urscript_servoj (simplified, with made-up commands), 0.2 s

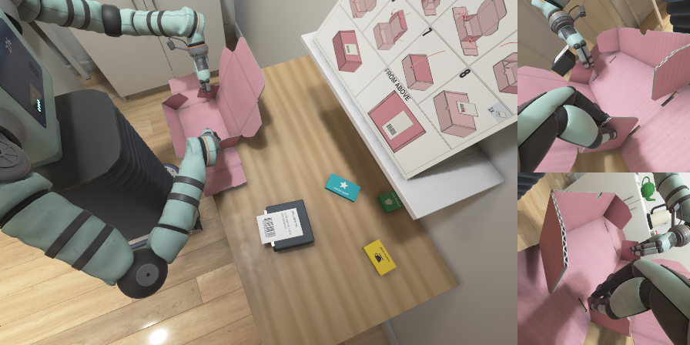R joints 36 53 -48 113 78 -55 -29, 442 -126 789, 36 0 -93, 0 100 0, 0, tips 13 34 104, 19 44 105, 3 45 105. L joints 41 32 -30 92 102 -95 -21, 470 99 802, -2 0 -100, -1 100 0, 0, tips 12 -33 104, 17 -43 105, 5 -44 105. Torso joints 228. Base. Camera 418 -537 1506, 15 36 -92, 93 -36 1
right: servoj([0.6345, 0.9214, -0.8298, 1.9672, 1.3552, -0.9668, -0.5101])
right: rq_move(255)
right: set_thumb([0.013, 0.034, 0.104])
right: set_index([0.019, 0.044, 0.105])
right: set_middle([0.003, 0.045, 0.105])
left: servoj([0.7175, 0.5583, -0.5292, 1.5974, 1.7747, -1.6553, -0.3676])
left: rq_move(255)
left: set_thumb([0.012, -0.033, 0.104])
left: set_index([0.017, -0.043, 0.105])
left: set_middle([0.005, -0.044, 0.105])
set_torso([0.228])
set_base([0.000, 0.000, 0.0000])

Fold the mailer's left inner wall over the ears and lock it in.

right: servoj([0.6342, 0.9208, -0.8299, 1.9659, 1.3549, -0.9662, -0.5108])
right: set_thumb([0.013, 0.033, 0.104])
right: set_index([0.019, 0.045, 0.105])
right: set_middle([0.003, 0.046, 0.105])
left: servoj([0.7180, 0.5584, -0.5296, 1.5978, 1.7743, -1.6559, -0.3665])
left: set_thumb([0.016, -0.058, 0.092])
left: set_index([0.016, -0.026, 0.097])
left: set_middle([0.005, -0.035, 0.100])
set_base([0.000, 0.000, 0.0002])
